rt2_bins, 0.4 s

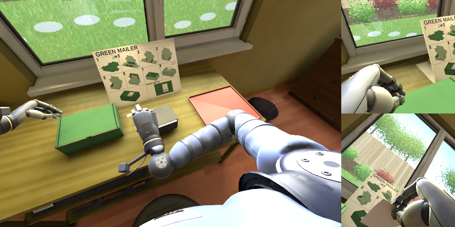R 471 -17 176, 87 4 -50, 50 2 87, 0, tips 15 42 123, 24 53 125, 6 53 125, -10 43 56, -22 41 51. L 605 292 147, 16 -55 -82, -98 0 -19, 0, tips 15 -44 124, 22 -53 126, 4 -52 125, -13 -51 122, -28 -53 110. Base. Head -20 52. Camera 121 -26 589, 58 -21 -78, -34 -94 0

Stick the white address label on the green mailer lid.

0 156 188 126 128 128 127 255 128 128 128 128 128 128 128 128 128 128 128 128 128 128 128 128 128 128 128 128 128 255 128 128 128 128 128 128 128 128 128 128 128 128 128 128 128 128 128 128 128 128
